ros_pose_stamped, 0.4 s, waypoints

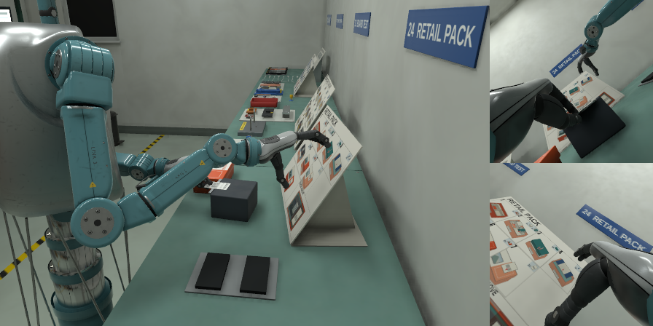R 464 -459 205, 67 -27 -70, 65 -26 72, 96, tips 15 -21 118, 21 115 119, 4 115 120. L 363 -165 79, 50 -66 -56, -34 44 -83, 0, tips 15 -38 125, 16 -54 126, 6 -44 74. Base. Camera -151 -1035 537, 56 74 -37, 80 -60 -1
right_pose: {position: {x: 0.4643, y: -0.4591, z: 0.2051}, orientation: {x: 0.764, y: 0.515, z: 0.217, w: 0.324}}
right_gripper: {position: 0.0960}
right_thumb: {thumb_x: 0.0152, thumb_y: -0.0209, thumb_z: 0.1178}
right_index: {index_x: 0.0214, index_y: 0.1150, index_z: 0.1186}
right_middle: {middle_x: 0.0043, middle_y: 0.1154, middle_z: 0.1202}
left_pose: {position: {x: 0.3625, y: -0.1655, z: 0.0793}, orientation: {x: -0.284, y: 0.836, z: -0.445, w: 0.150}}
left_gripper: {position: 0.0000}
left_thumb: {thumb_x: 0.0153, thumb_y: -0.0383, thumb_z: 0.1250}
left_index: {index_x: 0.0165, index_y: -0.0541, index_z: 0.1262}
left_middle: {middle_x: 0.0063, middle_y: -0.0435, middle_z: 0.0745}
base: {forward: 0.0000, left: 0.0000, turn_left: 0.000}

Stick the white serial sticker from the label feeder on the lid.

right_pose: {position: {x: 0.4653, y: -0.4593, z: 0.2041}, orientation: {x: 0.764, y: 0.515, z: 0.218, w: 0.323}}
right_thumb: {thumb_x: 0.0161, thumb_y: -0.0212, thumb_z: 0.1176}
right_index: {index_x: 0.0214, index_y: 0.1148, index_z: 0.1187}
right_middle: {middle_x: 0.0044, middle_y: 0.1157, middle_z: 0.1198}
left_pose: {position: {x: 0.3628, y: -0.1667, z: 0.0770}, orientation: {x: -0.284, y: 0.837, z: -0.444, w: 0.150}}
left_thumb: {thumb_x: 0.0154, thumb_y: -0.0447, thumb_z: 0.1223}
left_index: {index_x: 0.0177, index_y: -0.0477, index_z: 0.1239}
left_middle: {middle_x: 0.0063, middle_y: -0.0436, middle_z: 0.0692}
base: {forward: -0.0006, left: -0.0008, turn_left: -0.001}
